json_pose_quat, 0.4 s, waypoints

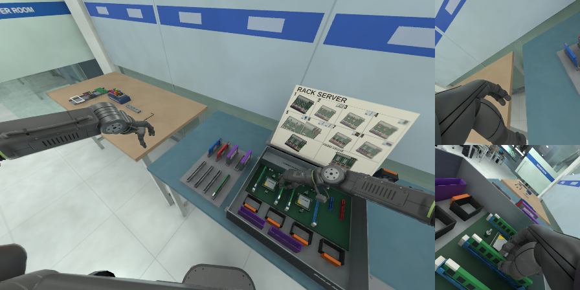R 470 -261 46, 3 11 -99, 51 86 11, 4, tips 12 32 104, 21 48 106, 4 48 106, -8 29 54, -18 33 46. L 546 330 216, 0 0 -100, -100 -1 0, 58, tips 13 -4 105, 20 -75 105, 6 -74 105, -8 -34 56, -18 -33 50. Base. Camera 134 6 636, 69 6 -72, 8 -100 0
{"right": {"position": [0.470, -0.261, 0.046], "rotation": [0.002, 0.262, 0.963, 0.056], "gripper": 0.004, "thumb": [0.012, 0.032, 0.104], "index": [0.021, 0.048, 0.106], "middle": [0.004, 0.048, 0.106], "ring": [-0.008, 0.029, 0.054], "little": [-0.018, 0.033, 0.046]}, "left": {"position": [0.546, 0.330, 0.216], "rotation": [0.001, -0.709, 0.705, -0.002], "gripper": 0.058, "thumb": [0.013, -0.004, 0.105], "index": [0.020, -0.075, 0.105], "middle": [0.006, -0.074, 0.105], "ring": [-0.008, -0.034, 0.056], "little": [-0.018, -0.033, 0.050]}, "base": [0.000, 0.000, 0.000]}

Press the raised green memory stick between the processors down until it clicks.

{"right": {"position": [0.465, -0.269, 0.059], "rotation": [0.000, 0.258, 0.966, 0.004], "gripper": 0.011, "thumb": [0.012, 0.029, 0.104], "index": [0.021, 0.052, 0.106], "middle": [0.004, 0.051, 0.106], "ring": [-0.008, 0.030, 0.054], "little": [-0.018, 0.033, 0.047]}}
